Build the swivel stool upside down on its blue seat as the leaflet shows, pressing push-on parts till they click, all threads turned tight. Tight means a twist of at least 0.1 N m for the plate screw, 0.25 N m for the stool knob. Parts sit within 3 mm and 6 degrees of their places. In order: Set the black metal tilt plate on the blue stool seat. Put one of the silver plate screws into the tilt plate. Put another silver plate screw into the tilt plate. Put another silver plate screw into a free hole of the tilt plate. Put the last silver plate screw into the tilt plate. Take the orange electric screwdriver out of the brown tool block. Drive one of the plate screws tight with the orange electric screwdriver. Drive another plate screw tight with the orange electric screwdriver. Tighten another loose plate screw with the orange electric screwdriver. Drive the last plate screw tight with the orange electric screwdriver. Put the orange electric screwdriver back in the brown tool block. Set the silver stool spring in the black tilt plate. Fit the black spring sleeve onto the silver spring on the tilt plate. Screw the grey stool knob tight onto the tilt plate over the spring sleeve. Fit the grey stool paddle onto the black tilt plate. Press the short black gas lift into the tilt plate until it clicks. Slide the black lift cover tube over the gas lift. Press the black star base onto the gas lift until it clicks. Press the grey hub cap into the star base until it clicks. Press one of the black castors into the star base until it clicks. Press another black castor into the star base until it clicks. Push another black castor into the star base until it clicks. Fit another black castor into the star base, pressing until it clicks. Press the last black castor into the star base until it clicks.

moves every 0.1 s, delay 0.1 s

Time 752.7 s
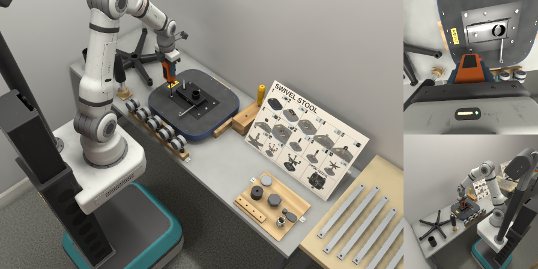C551 R465767549500600501567500426042e432644491

R500508500500501500500
hold
hold
R500508499
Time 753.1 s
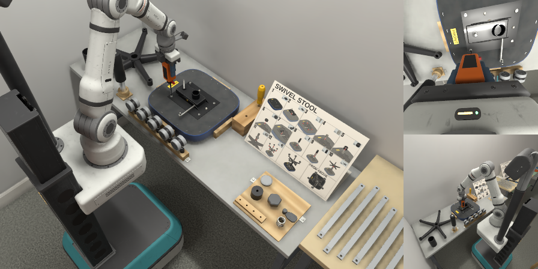C551 R465767549500600500567500426042e433644491

hold
R500508499500502500500
R501499501500500500500
hold
